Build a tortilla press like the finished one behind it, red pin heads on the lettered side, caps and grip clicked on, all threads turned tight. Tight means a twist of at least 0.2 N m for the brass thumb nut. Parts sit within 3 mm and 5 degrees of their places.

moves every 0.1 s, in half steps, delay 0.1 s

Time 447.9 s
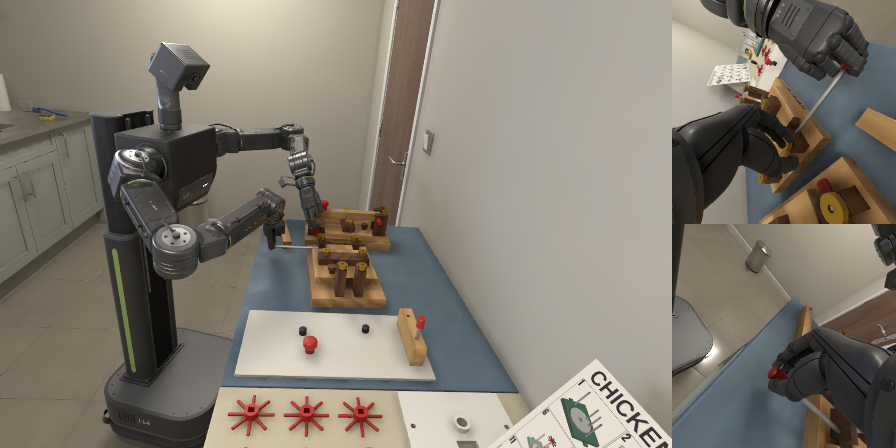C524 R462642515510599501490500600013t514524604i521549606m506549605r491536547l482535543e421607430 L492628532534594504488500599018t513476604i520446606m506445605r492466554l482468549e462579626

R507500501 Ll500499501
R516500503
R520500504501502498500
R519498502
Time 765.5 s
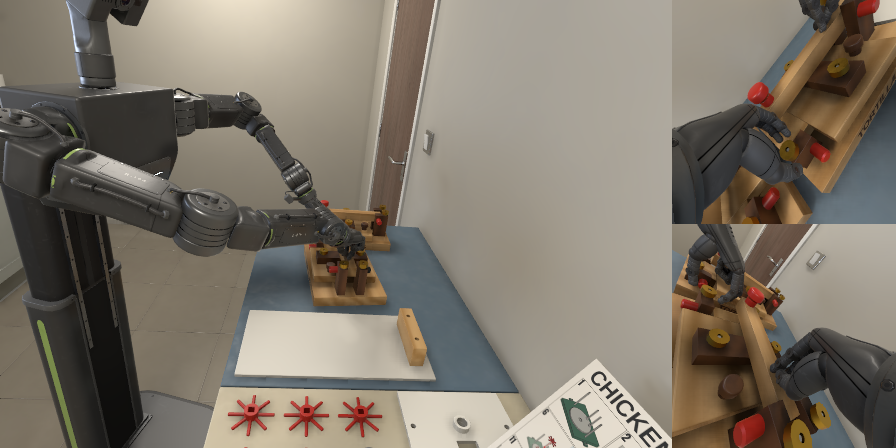C524 R520626478516596524556471578000t514538598i522542606m504531600r492535551l482534546e450573400 L499635525500600500402500521038t513486604i520436605m505435605r492466552l482467547e428550570

Ri499497499 L502500501500488500500m500501500r500500502
L502500501500466500500l500500502
L502500501500444500500r500500501
L502502501500432500500
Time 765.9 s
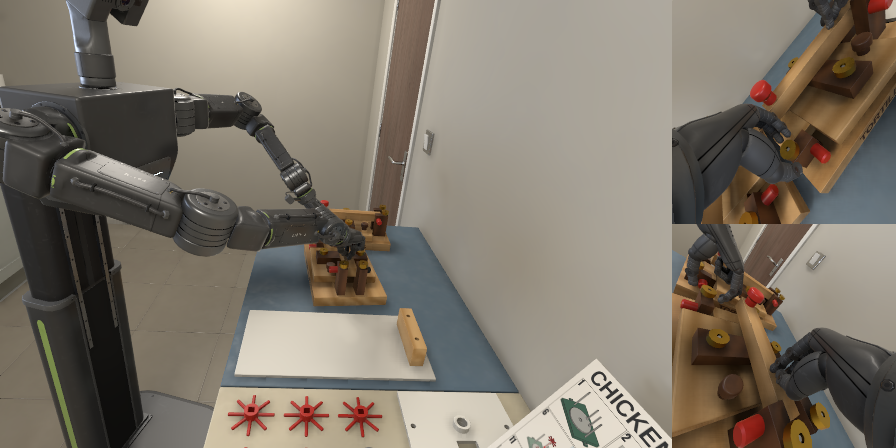C524 R520626478516596524556471578000t513538598i522542606m504532601r492535551l482534546e450573400 L499635525500600500401500511037t513485604i520436605m505436605r492466555l482467549e428550570

Ri498497499 L502502501500426500500
L503502500500426500500
L503500500500426500500
L503502500500426500500
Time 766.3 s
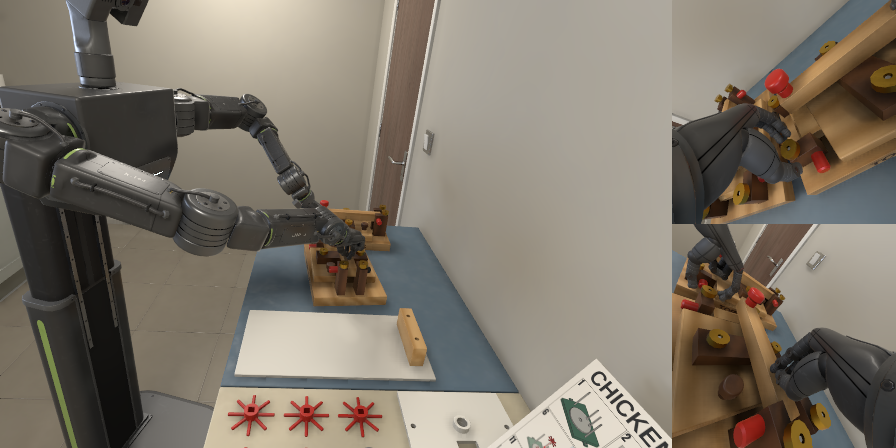C524 R520626478516596524556472578000t513537598i522542606m504532601r492535551l482534546e450573400 L499635525500600500405500470037t513485604i520436605m505436605r492466556l482467550e433551568

L501502498500426500500
L501502498502426501500
L501502498502438501500
hold
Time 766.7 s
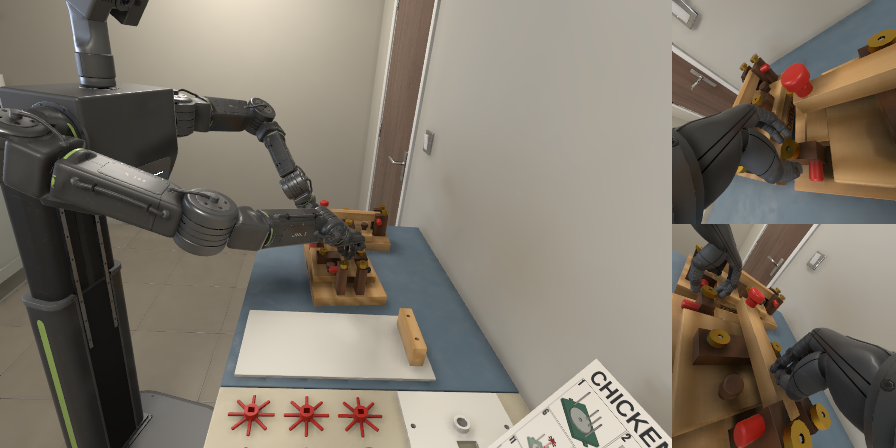C524 R520626478516596524556472578000t513537598i522542606m504533601r492535551l482534546e450573400 L499635525500600499425500434037t513485604i520436605m505436605r492466556l482467550e441553563

hold
hold
L502500501500498500500
hold
